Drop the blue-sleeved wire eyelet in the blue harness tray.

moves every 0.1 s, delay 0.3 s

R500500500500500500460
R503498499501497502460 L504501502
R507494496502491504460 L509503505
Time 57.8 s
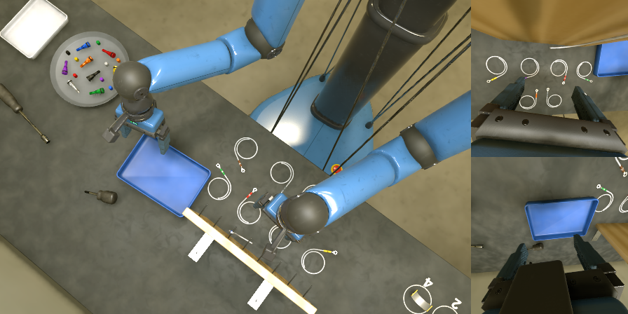C580 R445745306491595470591496459094e516715361 L522745260482598500429487570094e599714297

R514489493503483508500 L517505509
R520485490505476512500 L524506513
R526482487507471515462 L531507517
R530479485508466517500 L536507521
R532477484508464518500 L536505520
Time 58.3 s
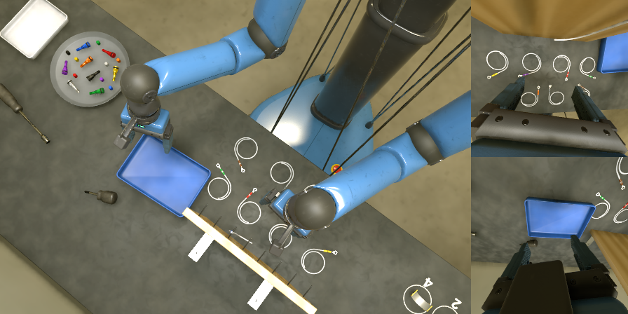C580 R450741303486595472598509482068e519716361 L529747263482598500429487570094e606715301

R532476483508463518500 L532503518
R532476483508463519500 L524502514
R533476483508464519500 L516501509
R533476482508464519500 L508500505
R533475481509464520500 L503500502
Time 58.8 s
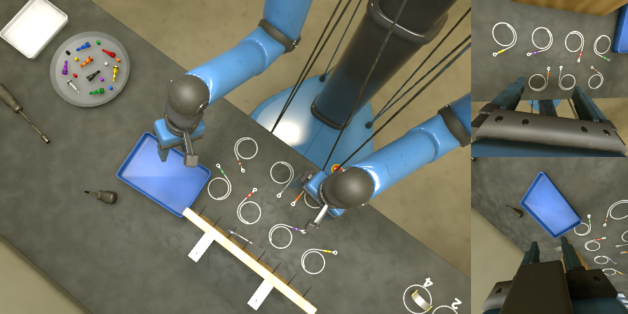C580 R468728294471592472577539550045e526716364 L547750273482598499429487570094e624716311

R534475481509465520500
R534475480509465521500
R534474478509465522500
R534473477508466522500
R533473476508467523500
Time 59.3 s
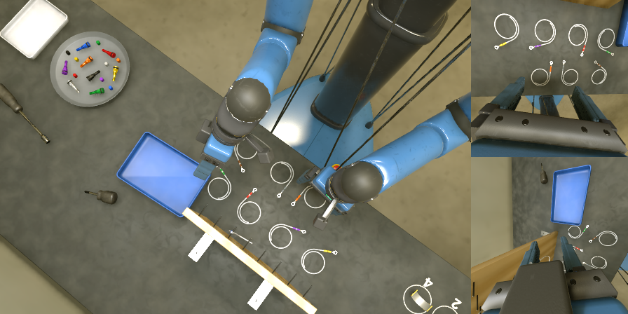C580 R488712283457582462501543590045e527716365 L549750275482598500429487570094e626716312

R532473475508467524500
R529475475508469523500
R525478476507473521500
R519483480505480517500
R513488487503486511500
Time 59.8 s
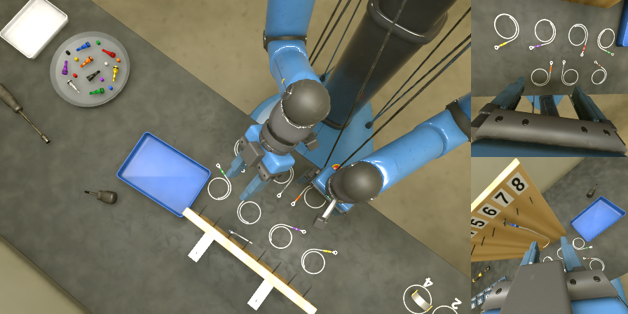C580 R504699271452570447439518578045e528716358 L549750275482598500429487570094e626716312

R507493493502492506500
R502497497500497503500
hold
hold
R499501499500500499481
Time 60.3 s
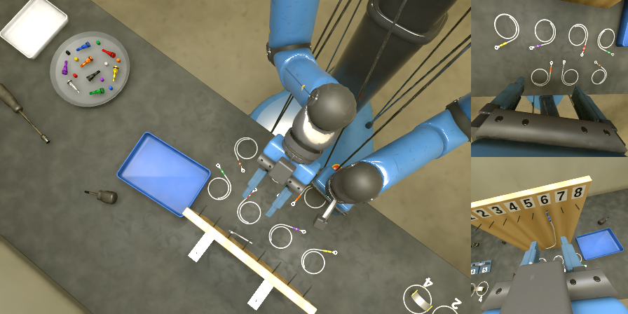C580 R511693264452563439421500562045e530715353 L549750275482598500429487570094e626716312

R495503495
R489505490
R483507483
R480509479
R482509481
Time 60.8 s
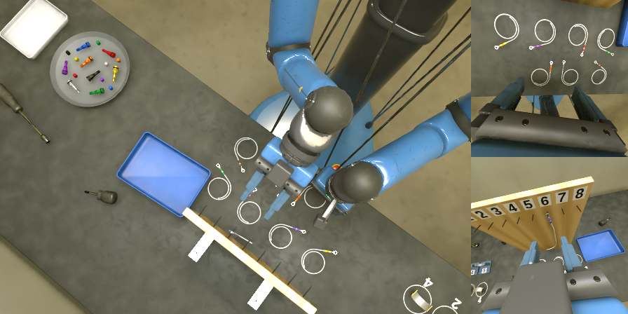C580 R508695262453563439421500561041e529715353 L549750275482598500429487570094e626716312

R486506486
R491503490
R495502493
R497501496
hold
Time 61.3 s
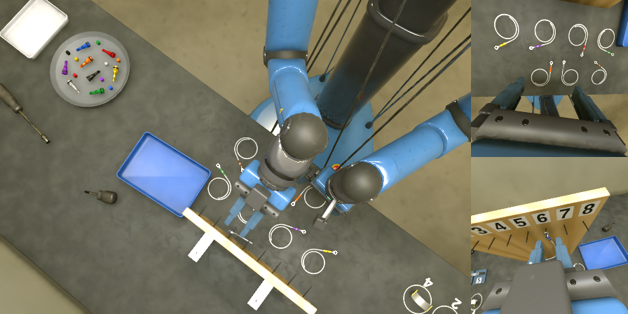C580 R500699253453564439421500561026e528714349 L549750275482598500429487570094e626716312

hold
hold
R500500501500500499474
hold
hold
hold
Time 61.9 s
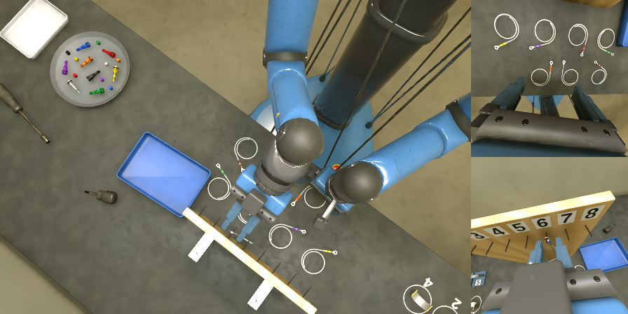C580 R499699252453564439421501561026e527714348 L549750275482598500429487570094e626716312

hold
R500500500
R501499502
R504496506
R507495509
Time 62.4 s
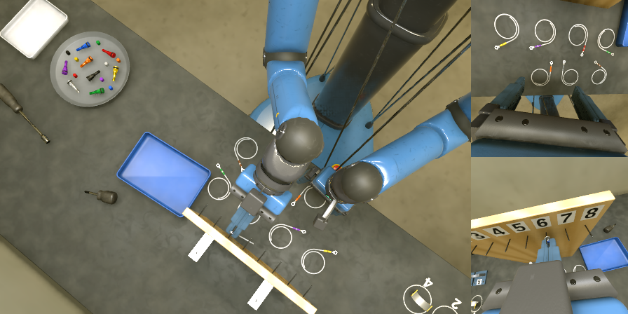C580 R499699252453564439421501561003e527714348 L549750275482598500429487570094e626716312

R508495511
R504496517
R496500525
R484504531501501500500
R470508535
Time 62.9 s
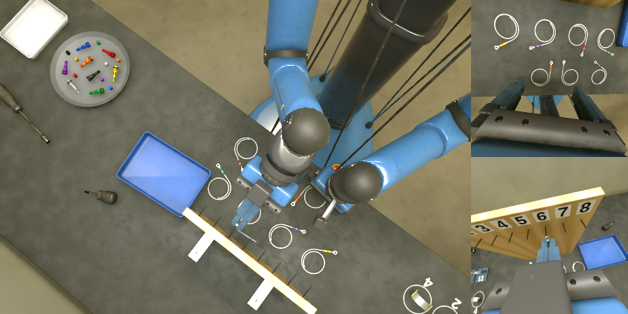C580 R502697258453564439421501561003e528715351 L549750275482598500429487570094e626716312

R460511534501501500500
R456512531
R454513528501501499500
R453513525
R454513523501501500500
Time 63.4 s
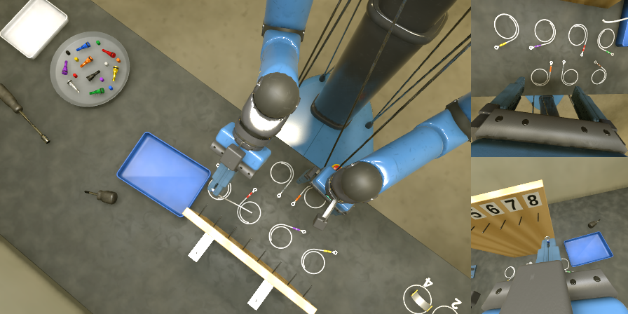C580 R485702275453565440422500562003e528716368 L549750275482598500429487570094e626716312

R456513522
R461512520501501500500
R466510517
R473508514501501500500
R479507512
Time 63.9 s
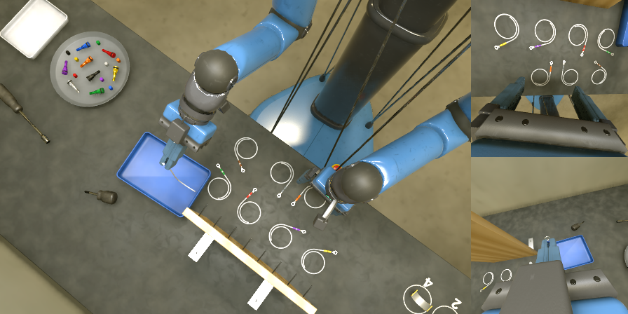C580 R459709289453566442422501563003e531716371 L549750275482598500429487570094e626716312

R485505509
R490503507
R495502504
hold
hold
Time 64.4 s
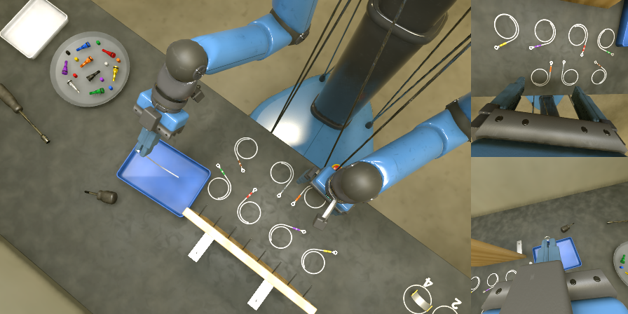C580 R450712294453567442423500563003e531716369 L549750275482598500429487570094e626716312

R500500500
hold
hold
R500501500
R500507500
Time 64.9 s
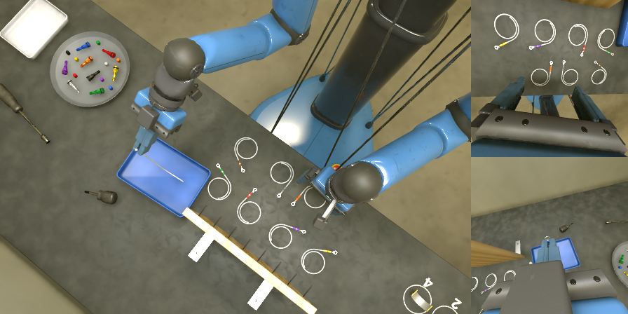C580 R449713294453567442423500563003e531716369 L549750275482598500429487570094e626716312

R500514500
R500524500
R501534499501501500500
R501540498501501499500
R501543497501500499500
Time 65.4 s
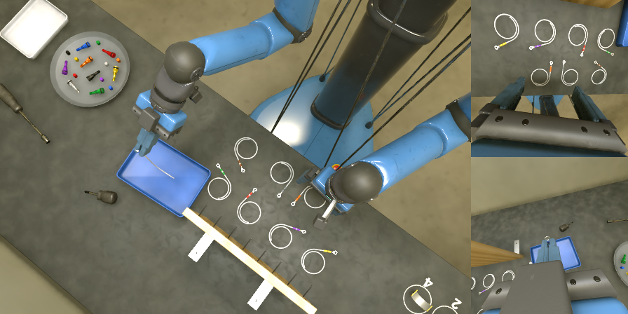C580 R449719294453567442423500563003e534716371 L549750275482598500429487570094e626716312

R502543496501500499500
R502543495502500499500
R502543495
R502543495501500499500
R503543495
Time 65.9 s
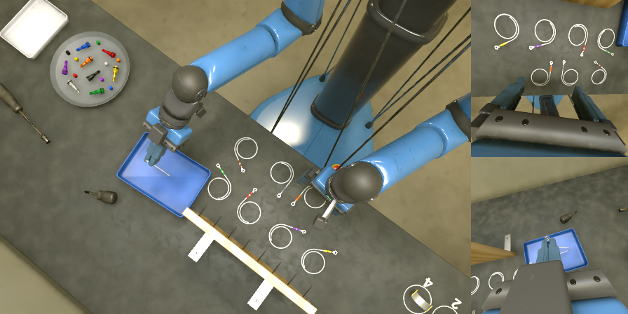C580 R450743292454569445423500564003e538715375 L549750275482598500429487570094e626716312

R502541495
R502535496
R501528498
R501522499
R501517499
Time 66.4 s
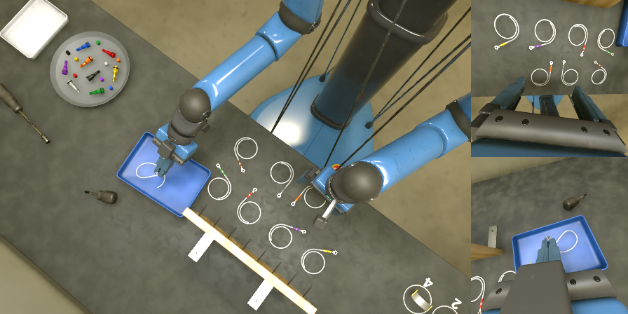C580 R451766289454570445423500564003e537715375 L549750275482598500429487570094e626716312

R501512500
R500509500
hold
R500501500
hold
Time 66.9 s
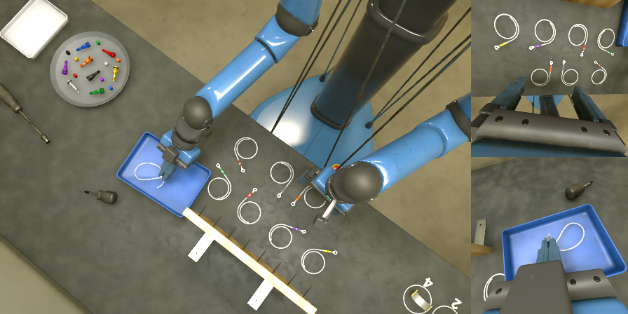C580 R451775289454570445423500564003e535716374 L549750275482598500429487570094e626716312

hold
R501499501500500500540
R501499502500500500540
R501498502500500500540
R502497502500500500540
R504491504500500500540
R506482506500500500534
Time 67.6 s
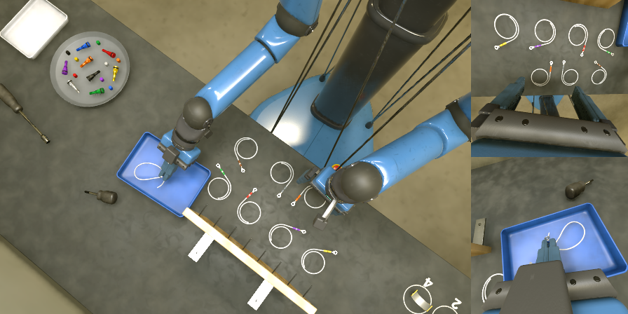C580 R451775289454570445423500564003e536716374 L549750275482598500429487570094e626716312

R507470509
R508460510
R506455508
R504456505
R503466503
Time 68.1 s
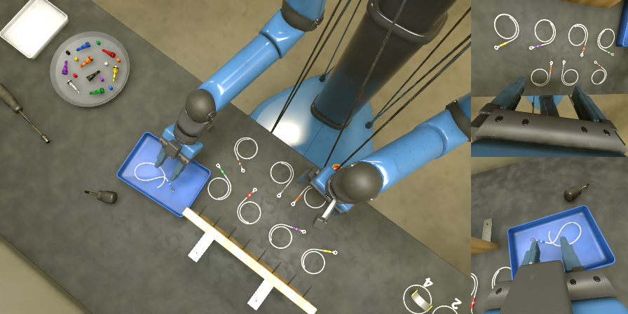C580 R454764293455570445423500564048e541714379 L549750275482598500429487570094e626716312

R501478501
R500489500
hold
hold
hold
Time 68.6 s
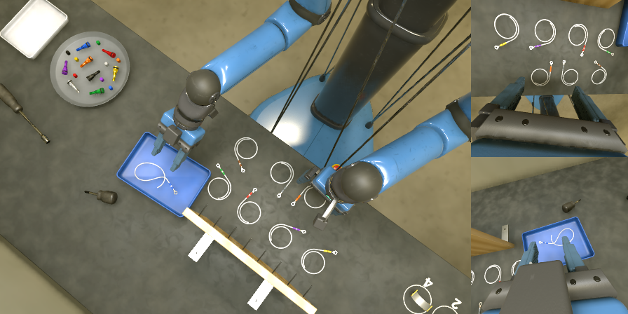C580 R456746295454570445423500564050e542714380 L549750275482598500429487570094e626716312

hold
hold
hold
hold
hold
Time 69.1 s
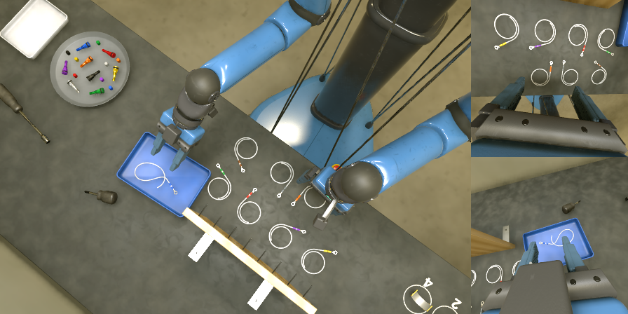C580 R456746295454570445423500564050e542714380 L549750275482598500429487570094e626716312

hold
hold
hold
hold
hold
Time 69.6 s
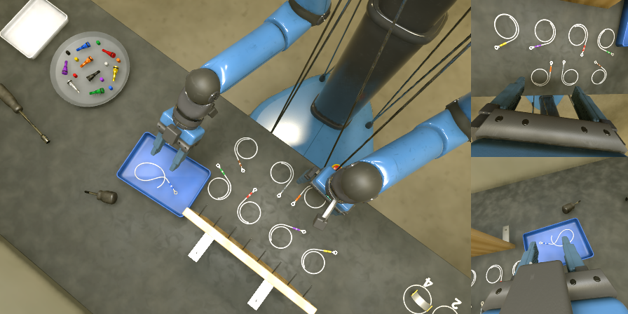C580 R456746295455570445423500564050e542714380 L549750275482598500429487570094e626716312

done
